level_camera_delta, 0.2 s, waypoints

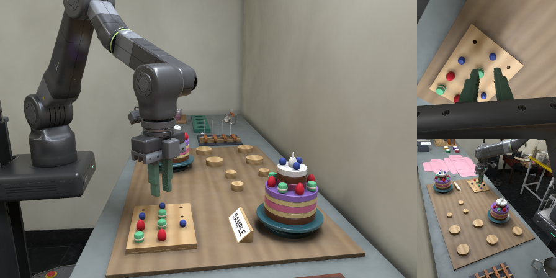R -103 277 643, 0 100 1, 64 -1 77, 23. Base. Camera 357, 0 25 97, 100 0 0

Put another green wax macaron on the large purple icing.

R501508482499495500500 B500501500
